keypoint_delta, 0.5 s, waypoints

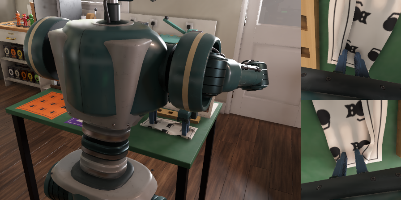R 170 620 1015, 1 100 2, 42 -2 91, 20. L 28 620 1110, 1 100 2, -42 2 -91, 18. Base. Camera 634, 1 42 91, 100 -2 0

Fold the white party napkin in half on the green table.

R504501508491500482506500515 L502502505495500487505500509 B500500500
